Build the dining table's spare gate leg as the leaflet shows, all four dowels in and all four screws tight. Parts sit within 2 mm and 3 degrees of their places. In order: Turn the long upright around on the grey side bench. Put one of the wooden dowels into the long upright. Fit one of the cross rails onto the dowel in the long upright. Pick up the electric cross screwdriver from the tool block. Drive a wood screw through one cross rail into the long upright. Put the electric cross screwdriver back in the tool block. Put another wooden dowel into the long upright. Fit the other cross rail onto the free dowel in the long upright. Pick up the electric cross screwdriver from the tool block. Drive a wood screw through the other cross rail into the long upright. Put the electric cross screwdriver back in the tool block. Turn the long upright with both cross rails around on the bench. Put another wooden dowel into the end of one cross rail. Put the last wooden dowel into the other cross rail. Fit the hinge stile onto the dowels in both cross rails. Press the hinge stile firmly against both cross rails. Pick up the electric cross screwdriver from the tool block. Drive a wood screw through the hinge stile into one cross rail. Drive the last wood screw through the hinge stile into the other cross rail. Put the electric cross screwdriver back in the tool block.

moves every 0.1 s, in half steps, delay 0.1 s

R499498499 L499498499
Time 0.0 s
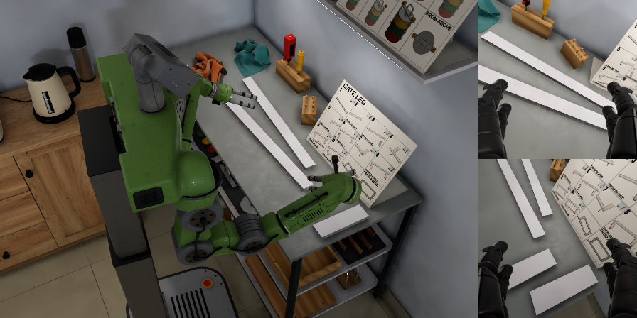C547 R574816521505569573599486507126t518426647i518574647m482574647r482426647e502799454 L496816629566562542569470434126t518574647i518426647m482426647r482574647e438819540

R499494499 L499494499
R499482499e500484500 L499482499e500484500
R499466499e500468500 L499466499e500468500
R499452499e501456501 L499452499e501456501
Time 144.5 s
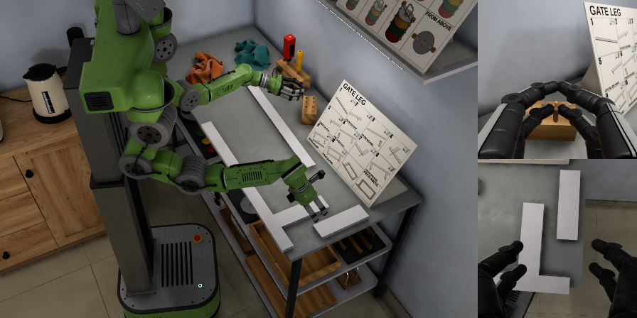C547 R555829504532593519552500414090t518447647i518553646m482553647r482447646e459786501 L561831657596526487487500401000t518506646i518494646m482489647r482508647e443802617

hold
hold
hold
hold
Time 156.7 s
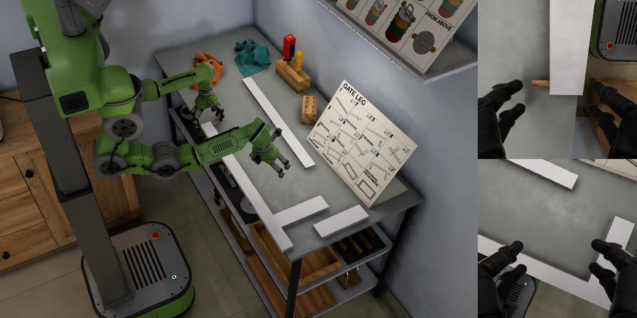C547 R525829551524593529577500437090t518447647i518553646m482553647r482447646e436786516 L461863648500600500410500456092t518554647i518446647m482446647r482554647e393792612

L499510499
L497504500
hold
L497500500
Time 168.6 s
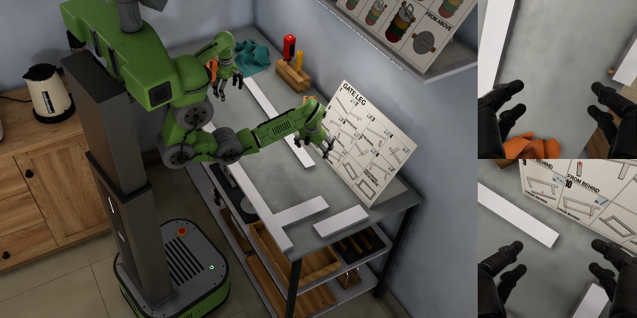C547 R569832570516595526582502442090t518447647i518553646m482553647r482447646e486785531 L485840672508600500437505422089t518553647i518447646m482447646r482552647e422782620

R549524391487528512500e524492494 L498476518496448481500e486510500
R552524391487528512500 L498476521495448480500e487512501
R550526393485528514500 L499476523494450481500
R552524394485530514500 L502474523494450481500
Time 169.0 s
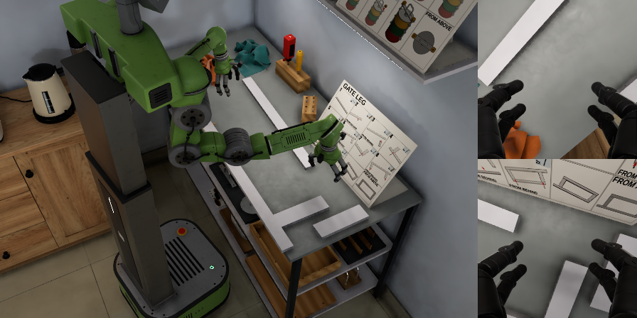C547 R580838547510598515568504427090t518447647i518553646m482553647r482447646e497782528 L485834676521598502472508404089t518553647i518447646m482447646r482552647e419783620

R552526394485530511500 L501478521492450480500
R550524396487528509500 L498478521492450480500
R546522403487526509500 L496480520492454483500
R538516418488522508500 L497482517492462486500
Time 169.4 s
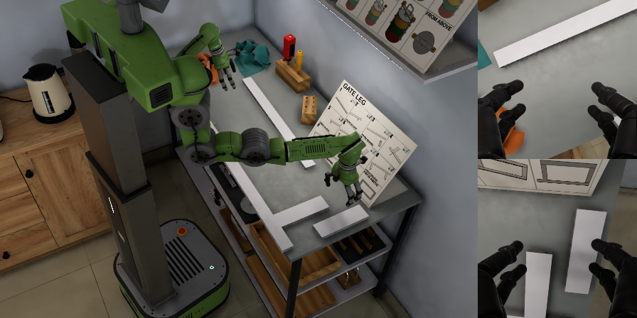C547 R589843528504600506554503416090t518447647i518553646m482553647r482447646e507779524 L486831681532595506504505400089t518553647i518447646m482447646r482552647e416783619

R529512437490516504500 L497486514495472488500
R515506467493510501500 L498492507497484494500
L497496503
R499496501499500499500
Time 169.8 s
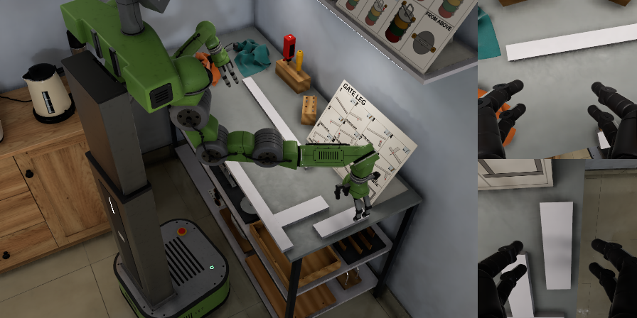C547 R595846517500600500545500410090t518447647i518553646m482553647r482447646e517776520 L486828683536593508522500402089t518553647i518447646m482447646r482552647e415782619

hold
hold
hold
hold
R497498503 L499500501
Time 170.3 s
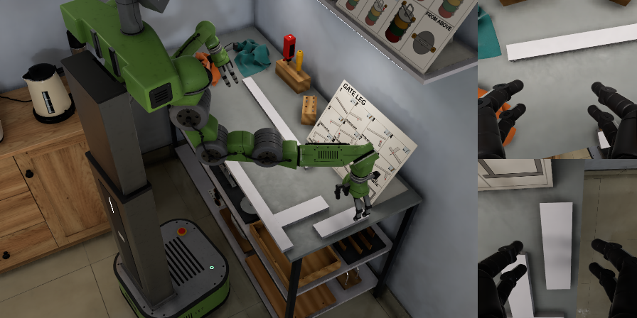C547 R594846517500600500545500411090t518447647i518553646m482553647r482447646e517776520 L486828683536593508521500402089t518553647i518447646m482447646r482552647e415782619

hold
hold
hold
R499516499t500506500i500496500m500498500r500504500e506494500 Le499490499
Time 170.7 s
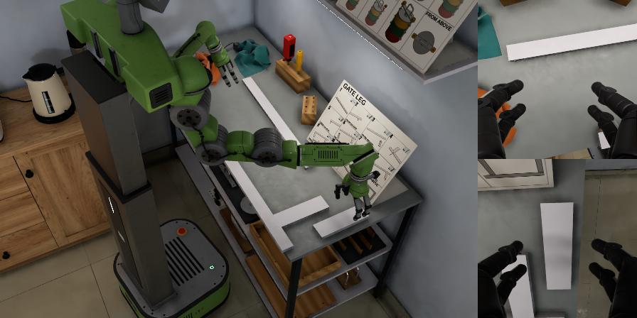C547 R594846517500600500545500411090t518447647i518553646m482553647r482447646e517776520 L486828683536593508521500402089t518553647i518447646m482447646r482552647e415782619

R500536500i500494500m500496500r500506500
R500552500m500496500 L497500500
R499558501m500496500
R500554500t500510500i500481499m500481499r500520499
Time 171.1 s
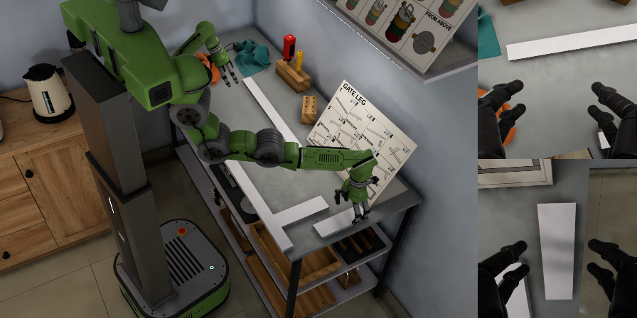C547 R595856517500600500545500411079t518453647i518548646m482549647r482453646e519778520 L486828683536593508521500402089t518553647i518447646m482447646r482552647e415781619

R497546500t500498500i500499500m500499500r500501500
R497534500t500506500i500490500m500488499r500510500
R497524500t500495500i500509501m500507500r500491501
R497512500r500493500
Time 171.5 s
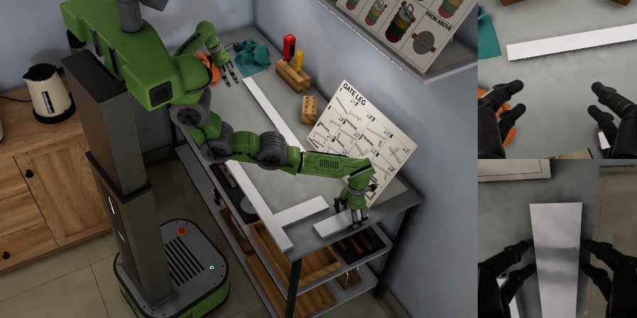C547 R595864517500600500545500411066t518457647i518539646m482540647r482461646e520780520 L486828683536593508521500402089t518553647i518447646m482447646r482552647e415781619

hold
Rm500504500
Rt500503500i500498500m500497500r500503500
Rt500509500i500491500m500490500r500510500
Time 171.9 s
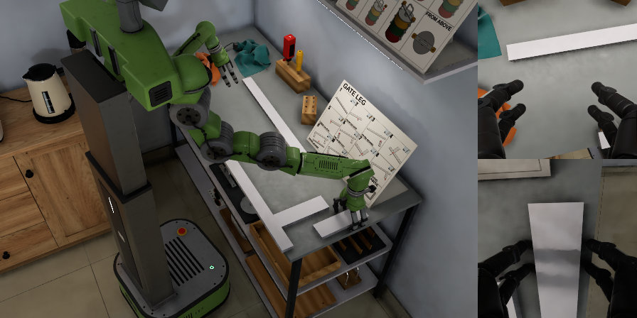C547 R595865517500600500545500411077t518453647i518546647m482546647r482454646e520780520 L486828683536593508521500402089t518553647i518447646m482447646r482552647e415781619

Rt500512500i500489500m500488500r500512500
Rt500512500i500488500m500489500r500512500
Rt500506499i500491499m500491499r500509499
Rt500525492i500463488m500462487r500537488
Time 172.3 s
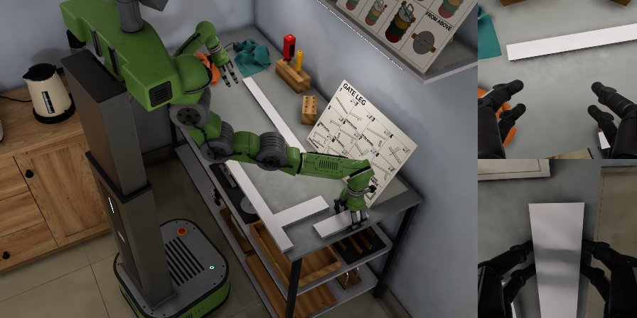C547 R595865517500600500545500411054t518466646i518535646m482535646r482465646e520780520 L486828683536593508521500402089t518553647i518447646m482447646r482552647e415781619

Rt500543480i500441467m500440466r500558467
Rt500550472i500434454m500434453r500565454
hold
Rt500548475i500436457m500435455r500563457
Rt500547476i500436458m500436457r500562459
Rt500546476i500437459
Rm500436458r500561460
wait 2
R497484500t500545477i500438460m500437459r500561461
R499470501
